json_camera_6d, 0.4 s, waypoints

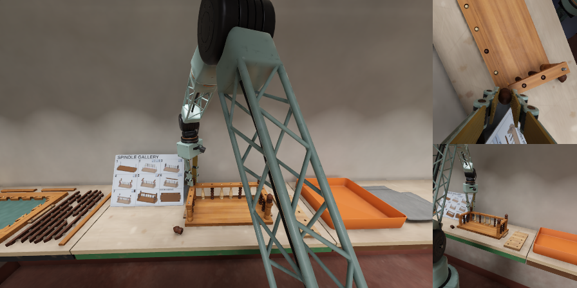R -136 208 828, 0 94 34, -50 30 -81, 27. Base. Head -21 20. Camera 1482, 0 -94 -34
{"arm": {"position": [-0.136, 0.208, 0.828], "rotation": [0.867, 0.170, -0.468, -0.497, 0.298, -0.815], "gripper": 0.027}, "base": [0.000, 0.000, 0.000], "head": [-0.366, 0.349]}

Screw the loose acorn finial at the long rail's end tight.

{"arm": {"position": [-0.136, 0.207, 0.828], "rotation": [0.606, 0.272, -0.747, -0.795, 0.209, -0.569], "gripper": 0.040}, "base": [0.000, 0.000, 0.000], "head": [-0.366, 0.349]}
